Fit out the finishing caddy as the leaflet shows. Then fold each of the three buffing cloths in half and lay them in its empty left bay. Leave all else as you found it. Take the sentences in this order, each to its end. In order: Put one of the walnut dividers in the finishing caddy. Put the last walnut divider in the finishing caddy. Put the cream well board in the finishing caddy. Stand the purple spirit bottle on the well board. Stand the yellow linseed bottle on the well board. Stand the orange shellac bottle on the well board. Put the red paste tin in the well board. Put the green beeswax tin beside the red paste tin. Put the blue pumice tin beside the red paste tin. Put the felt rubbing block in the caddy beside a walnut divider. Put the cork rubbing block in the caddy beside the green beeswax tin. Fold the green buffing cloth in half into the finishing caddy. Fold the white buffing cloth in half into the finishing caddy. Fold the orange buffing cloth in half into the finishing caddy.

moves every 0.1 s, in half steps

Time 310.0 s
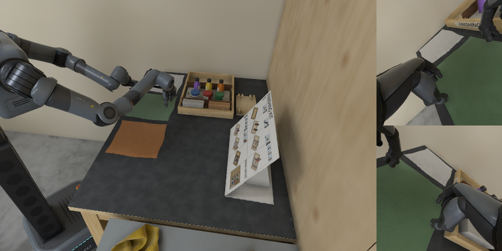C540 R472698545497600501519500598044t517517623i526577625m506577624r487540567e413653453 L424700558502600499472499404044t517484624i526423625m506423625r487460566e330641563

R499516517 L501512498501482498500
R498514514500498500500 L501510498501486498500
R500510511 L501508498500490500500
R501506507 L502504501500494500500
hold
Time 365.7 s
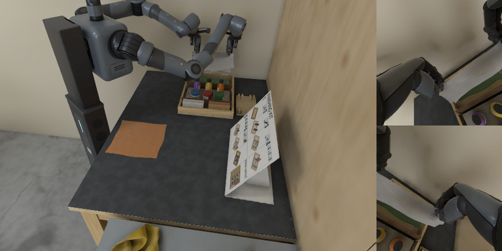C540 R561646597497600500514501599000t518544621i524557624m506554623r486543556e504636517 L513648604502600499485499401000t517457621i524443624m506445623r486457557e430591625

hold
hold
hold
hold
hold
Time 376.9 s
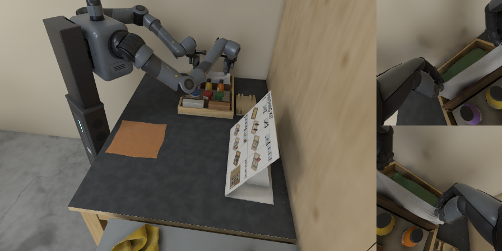C540 R559675591498600501521500598000t518544621i524557624m506554623r486543556e495651507 L512676601503600499478500402000t517457621i524443624m506445623r486457557e430604624

hold
hold
hold
hold
hold
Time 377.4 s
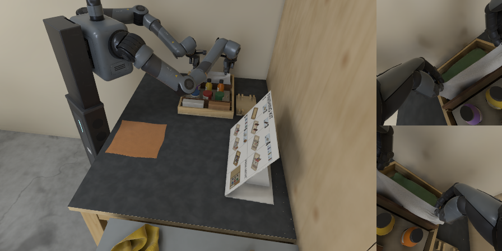C540 R559675591498600501521500598000t518544621i524557624m506554623r486543556e495651507 L512676601503600499478500402000t517457621i524443624m506445623r486457557e430604624

hold
hold
R500504504 L499504502
R499508506 L500508504
R500512511499498497500 L500512509500498500500
R502514514 L501514512
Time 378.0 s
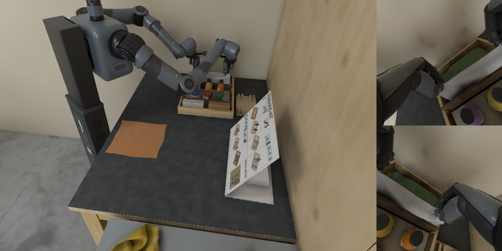C540 R559677592499600500520500598000t518544621i524557624m506554623r486543556e495651508 L512678602503600499479500402000t517457621i524443624m506445623r486457557e430605624

R503512519 L502512514500498500500
R502510521500498500500 L503510517500496500500
R501508522 L502508521
R503506523500498500500 L502508521500498500500
R503506523500498500500 L503508523
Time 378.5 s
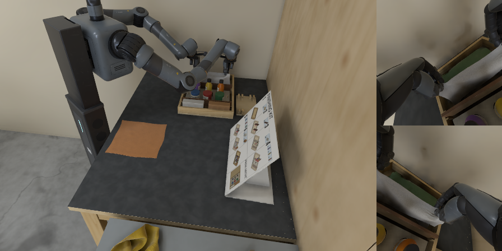C540 R560679598498600500518500598000t518544621i524557624m506554623r486543556e496650513 L513681607503600499481500402000t517457621i524443624m506445623r486457557e430607625

R503506523500496500500 L502508521503498499500
R504508521 L502508521501496498500
R502508521501498498500 L503508519
R502510521 L503510519500498500500
R502510521 L503512519
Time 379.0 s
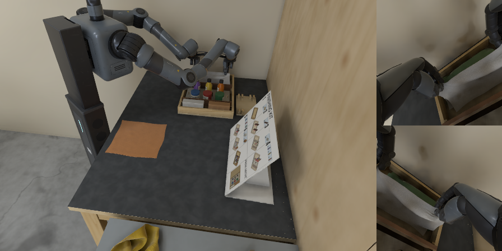C540 R560682604499600500516500599000t518544621i524557624m506554623r486543556e497648518 L513683612504600500483500401000t517457621i524443624m506445623r486457557e429608626

R503512519500498500500 L502514516
R503514519 L502514516500498500500
R503514519 L502514516
R502516516 L502516514
R502518514 L502516514
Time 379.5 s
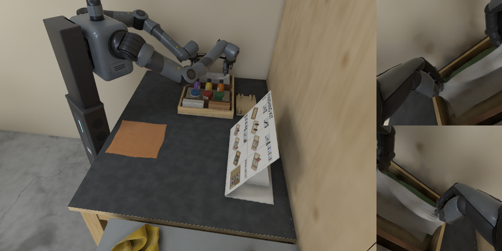C540 R561686609499600500515500599000t518544621i524557624m506554623r486543556e497647523 L514688617503600500484500401000t517457621i524443624m506445623r486457557e429611626

R502516516 L502516516
R502516516500498500500 L502516514
R502518516 L502516514e501502498
R503516517 L502516514500498500500
R502518516 L502516514
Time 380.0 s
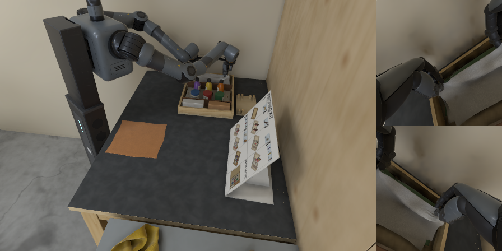C540 R562691613498600500514500599000t518544621i524557624m506554623r486543556e497645528 L515692621503600500485500401000t517457621i524443624m506445623r486457557e429613626

R502516514 L501516513
R502516514 L501514513
R501514513 L501512512
R501510512 L500512509
R501508507 L501508507
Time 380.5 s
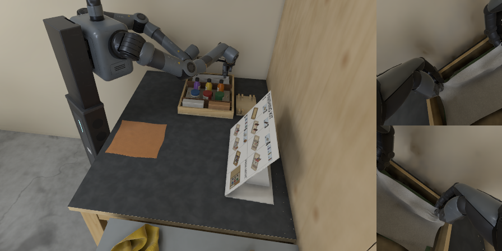C540 R562695617499600500514500599000t518544621i524557624m506554623r486543556e496643533 L515696624503600500485500401000t517457621i524443624m506445623r486457557e428615625

R500506504 L499506506
R500502504
R499500502 L500500500
hold
hold
hold
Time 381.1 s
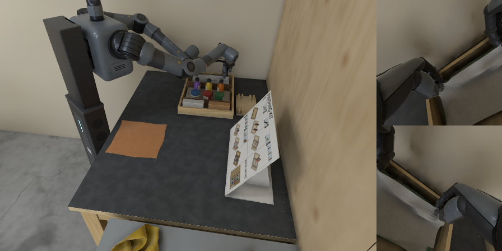C540 R562695618499600500514500599000t518544621i524557624m506554623r486543556e496642534 L515697624503600500485500401000t517457621i524443624m506445623r486457557e428616625

R499496497 L499496497
R499492493502502501500 L498492495
R499486488504504500500 L497488492500502500500
R498482484504506500500 L499486488501504498500
R498480479504508500500 L498484486501504498500
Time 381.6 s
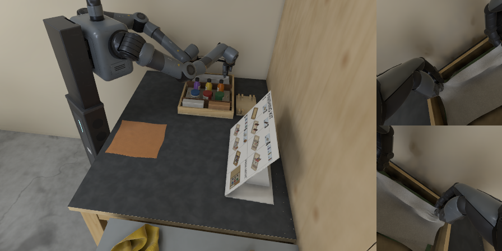C540 R562693615499600502517498599000t518544621i524557624m506554623r486543556e496645530 L515694623504600500484501401000t517457621i524443624m506445623r486457557e428614626

R496478479504508500500 L497480483498504499500
R494478480504508500500 L497480483498504499500
R496476479506510501500 L497480483500506500500
R496476479505510502500 L497478483500506500500
R495478481504508502500 L498478484500504500500e498478504
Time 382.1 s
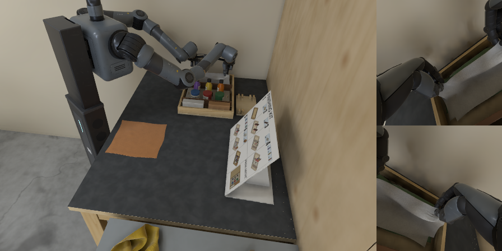C540 R561686610499600508525493596000t518544621i524557624m506554623r486543556e494651521 L514689618505600499479500402000t517457621i524443624m506445623r486457557e428611628

R497478481504508500500 L498480484501504498500
R497480481504508500500 L497480483499504497500
R497480483504508500500 L497480483498506499500
R497478483505510498500 L497478483500506500500
R496480485505510498500 L497478483500506500500
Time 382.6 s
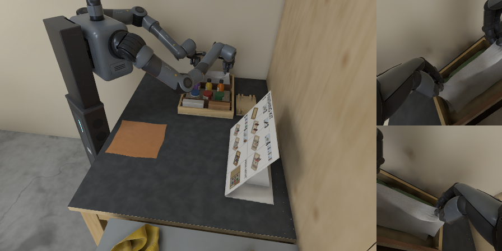C540 R560680605500599512533488594000t518544621i524557624m506553623r486543556e492654514 L514683614506600499475500403000t517457621i524443624m506445623r486457557e427607629

R498482486505508498500 L497478483500506500500
R499482487505508498500 L498478486500506500500
R499480488505508498500 L498478486500506500500
R497484488504510500500 L498480486500506500500
R497482488504510500500 L498480486500506500500
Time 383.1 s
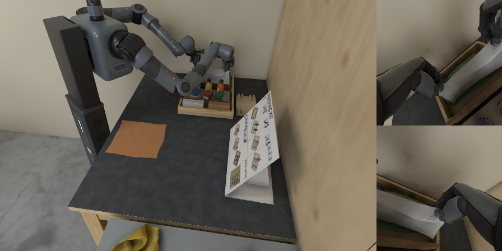C540 R560676602503598517541483590000t518544621i524557624m506553623r486543556e490656510 L513677609506600499469501405000t517457621i524443624m506445623r486457557e427604630

R497484488505508498500 L499482488500506500500
R498486490503506497500 L498484490
R499490493503506499500 L497488492500504500500
R500490496503504499500 L499490493
R500494496501504498500 L498492495500502500500
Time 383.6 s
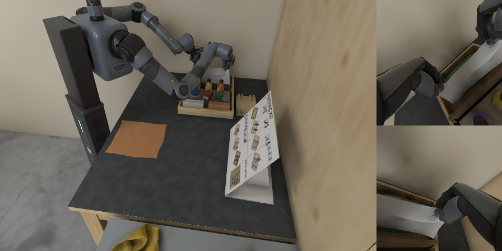C540 R559672599505598520546479587000t518544621i524557624m506553623r486543556e488658507 L513674607506600499465501406000t517457621i524443624m506445623r486457557e427602631

R500494496 L498494495
hold
L500498500
hold
hold
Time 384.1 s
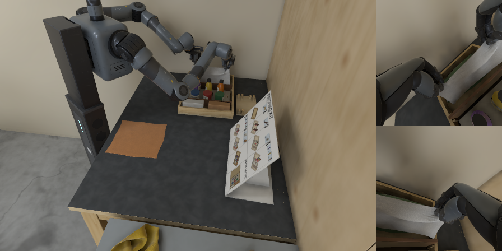C540 R559671599506598520547479586000t518544621i524557624m506553623r486543556e488658507 L513673606506600498465501406000t517457621i524443624m506445623r486457557e427601631

hold
hold
hold
hold
hold
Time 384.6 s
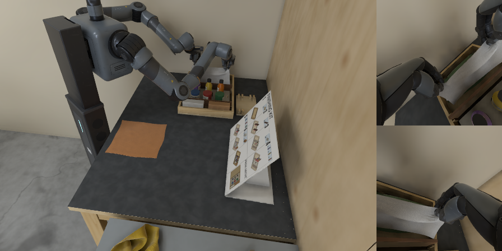C540 R560671599506598520547479586000t518544621i524557624m506553623r486543556e488658507 L513673606506600498465501406000t517457621i524443624m506445623r486457557e427601631

hold
hold
hold
hold
hold
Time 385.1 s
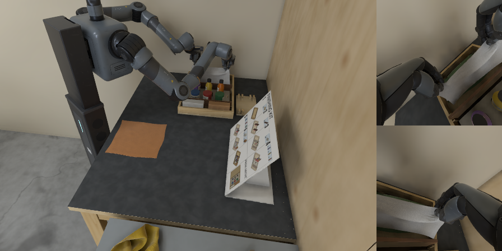C540 R560671599506598520547479586000t518544621i524557624m506553623r486543556e488658507 L513673606506600498465501406000t517457621i524443624m506445623r486457557e427601631

hold
hold
hold
hold
hold
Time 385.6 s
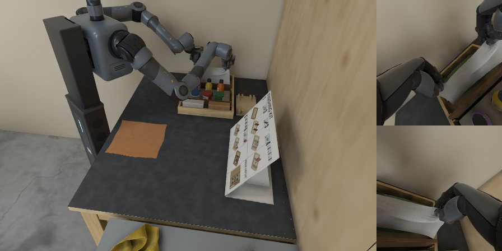C540 R560671599506598520547479586000t518544621i524557624m506553623r486543556e488658507 L513673606506600498465501406000t517457621i524443624m506445623r486457557e427601631

hold
R499504497502502501500 L498504499500502500500
R498510495 L497510497
R497514492 L496514494
R497516492500502500500 L497518492500502500500e502504496
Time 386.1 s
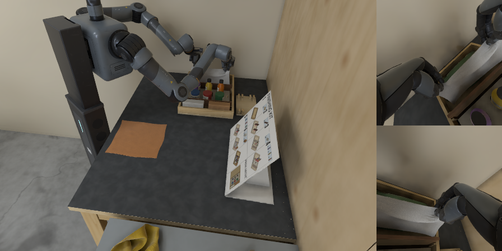C540 R559673598506598521547479585000t518544621i524557624m506553623r486543556e487659506 L512675605506600498464501407000t517457621i524443624m506445623r486457557e427602631

R497520492 L499520493e502502495
R497522492500502500500 L498520495500502500500
R499520497 L498518499
R501516507 L499516506
R502512514500498500500 L501514513499498502500
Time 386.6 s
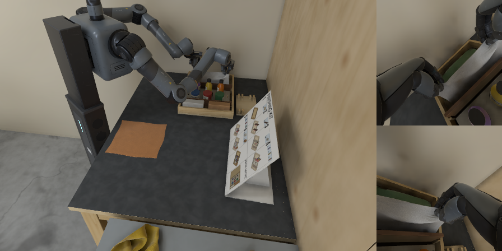C540 R559679597506598521549479585000t518544621i524557624m506553623r486543556e485661505 L512680605506600498463501407000t517457621i524443624m506445623r486457557e427604630

R502510521500496500500 L501514518499496502500
R504510521501496498500 L503512519500496500500
R504512521500496500500 L502512521501496498500
R503512519500496500500 L502512521500496500500
R502510521500496500500 L503512519500496500500
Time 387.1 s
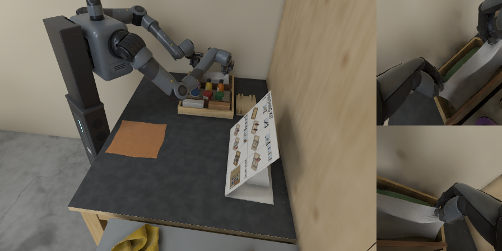C540 R560682603505598521545479587000t518544621i524557624m506553623r486543556e486660509 L513684611505600498467500406000t517457621i524443624m506445623r486457557e427606630

R503514519498496499500 L503512517500496500500
R503514519498494499500 L503514517
R503514519497494501500 L503516517500496500500
R503516519497494501500 L502516516
R503516519 L502516516500496500500
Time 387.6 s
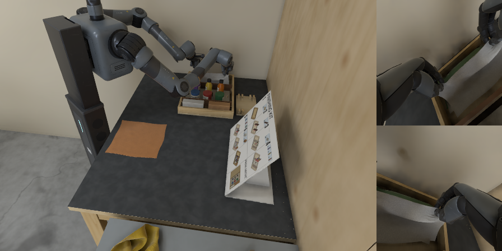C540 R561686608504598519541481589000t518544621i524557624m506553623r486543556e488658514 L514688615505600498470500405000t517457621i524443624m506445623r486457557e426609630

R502516516497496501500 L501516518
R503514517497494501500 L502516516501496498500
R503516517497494501500 L502516516
R502516516499494502500 L504516515498496499500
R502516516498494499500 L503516517
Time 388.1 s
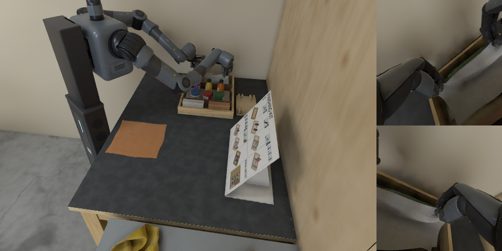C540 R561691613502598517536483592000t518544621i524557624m506553623r486543556e490655519 L515692620506600498473500404000t517457621i524443624m506445623r486457557e426612630

R501516518498494499500 L502516514500496500500
R502516516497494501500 L501514513
R502512514 L501512512500498500500e501500498
R501510512499498502500 L501510512500498500500
R500508509499496502500 L500508509
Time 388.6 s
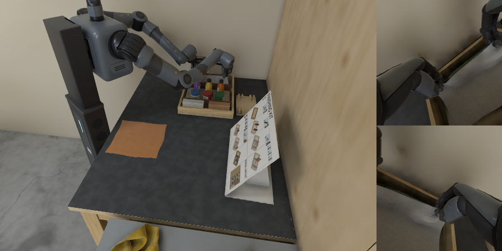C540 R562694616500599516533485593000t518544621i524557624m506553623r486543556e491653524 L515696623506600498475500403000t517457621i524443624m506445623r486457557e426614629

R502504505 L501506507500498500500
R501502503
R499500502
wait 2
Lm500509495
Rt501513494i499491497m500495497r500499502 Lt503486495i499509497m500505497r500501502
Rt500499500i500499499m500503500r500499505 Lt501500500i500501499m500498500r500501505
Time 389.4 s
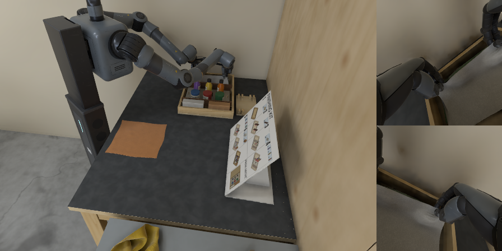C540 R562695617500599515531485594000t518544621i524557624m506553623r486543556e492652525 L515697624506600498476500403000t517457621i524443624m506445623r486457557e427614629

Rt499489502i500504500m500508501r500498509 Lt500510502i500496500m500494501r500503507
Rt499487503i500505501m500508502r500498508 Lt500512502i500495500m500494501r500502507
Rt499488502i500505501m500506502r500499505 Lt500512502m500495501r500501505
Rt500494501m500503501r500500502 Lt500506501i500497501m500497501r500500503
Rt500493500i501507500m500507500r500500501 Lt500507500i501494500m500493500
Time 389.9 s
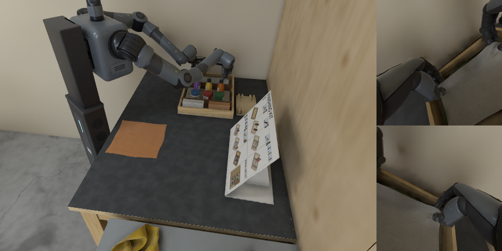C540 R562695617500599515531485594015t517531624i525562625m506562625r487540566e492652525 L515697624506600498476500403014t517469623i525438624m506438624r487460565e427614629

Rm500506500 Lm500494500
Rt500496500i500504500 Lt500504500
Ri500501500
hold
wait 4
R500492500 L498490499
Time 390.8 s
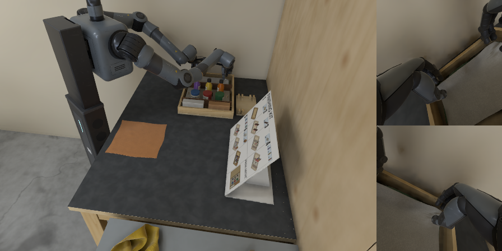C540 R562695617500599515531485594026t517525624i525568625m506568625r487540567e492652525 L515697624506600498476500403026t517474623i525432624m506432624r487460566e427614629

R500480500 L498480499
R500466500 L500468500
R498456499498500499500t500498500i500502500m500502500 L498458499t500503500i500497500m500497500
R500450496496496500500t500492500i501508500m500508500 L498450495t500508500i501492500m500492500
R500446491495494502500 L499446493500498500500e502466505
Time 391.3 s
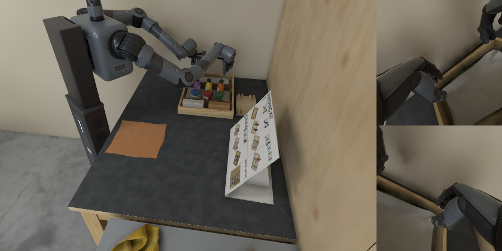C540 R562684616500599513530487595035t517521624i526572625m506573625r487540567e494650524 L515686623506600498476500403035t517479623i526427624m506427624r487460566e426610631

R499444487492492503500 L498446490500496500500
R499446482488490501500 L498446486500496500500
R499452482488488501500 L496452485500496500500
R499456482490490502500 L497458488
R499464487492492503500 L496466489502498501500
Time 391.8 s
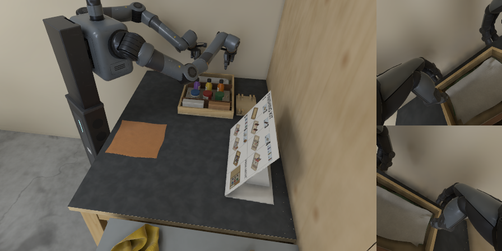C540 R562671612497600504521496598042t517518624i526576625m506576625r487540567e498644524 L514673620506600499480500402042t517482623i526424624m506424624r487460566e426602632

R500470489492494503500 L498470490502498501500
R500480491495494502500 L499478493500498500500
R498486495497496501500 L499486497
R499492497 L501492498
hold
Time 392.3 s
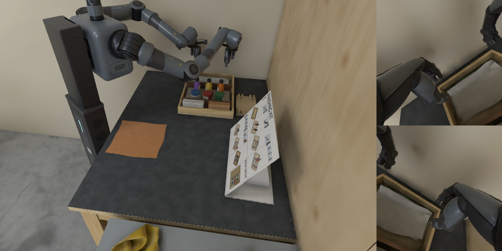C540 R561667610496600501518500598042t517518624i526576625m506576625r487540567e500641524 L514668618506600499481501402042t517482623i526424624m506424624r487460566e426600632

hold
hold
B498500499
B493500497
B485500492
B476500487
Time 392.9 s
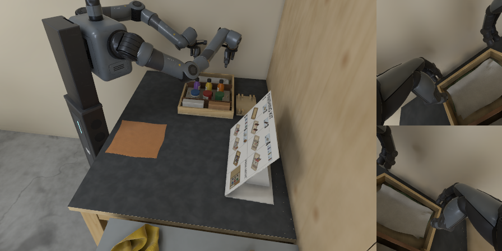C540 R560668607496600500519500598042t517518624i526576625m506576625r487540567e498641521 L513669616506600499480500402042t517482623i526424624m506424624r487460566e424600630

L493496495 B468501483
B461501480
R498496495 L497496497 B454501478
B447501476
B442501473
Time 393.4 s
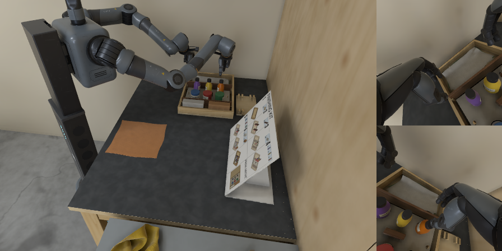C540 R548668578496600501526500596042t517518624i526576625m506576625r487540567e480641498 L502669591506600499473500404042t517482623i526424624m506424624r487460566e414600612

L495498496 B438502470
B435502468
L499498497 B432502467
B431502468
B429502467
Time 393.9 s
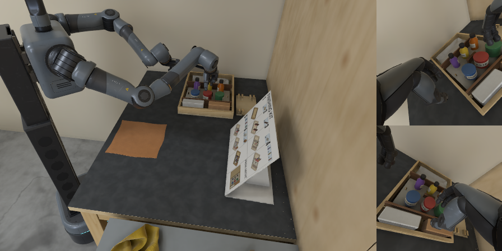C540 R524667535496600502538500593042t517518624i526576625m506576625r487540567e447641464 L480669553506600498461501408042t517482623i526424624m506424624r487460566e396600585

B429502467
B431502467
B433502467
B436502469
L501502503 B440502472
